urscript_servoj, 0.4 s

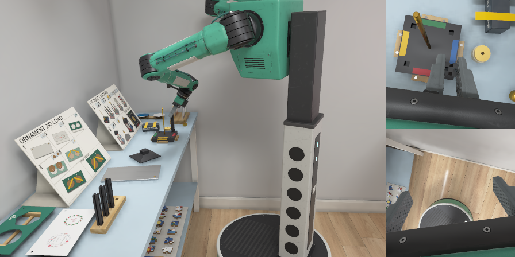R joints 105 2 77 143 91 94 -104, 229 -548 465, 30 -19 -93, -66 -75 -6, 110. L joints 71 10 -108 89 39 -84 -61, 591 4 128, 49 23 -84, 43 -90 0, 15. Torso joints 797. Base. Camera -455 1359 637, 52 -78 -33, -84 -54 -5
servoj([1.8310, 0.0330, 1.3471, 2.4942, 1.5859, 1.6378, -1.8137]) # right
rq_move(0) # right
servoj([1.2352, 0.1694, -1.8871, 1.5594, 0.6819, -1.4662, -1.0602]) # left
rq_move(220) # left
set_torso([0.797])
set_base([0.000, 0.000, 0.0000])

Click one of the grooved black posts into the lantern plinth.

servoj([1.8304, 0.0336, 1.3484, 2.4945, 1.5872, 1.6374, -1.8149]) # right
servoj([1.2274, 0.1682, -1.8905, 1.5523, 0.6780, -1.4604, -1.0603]) # left
rq_move(185) # left
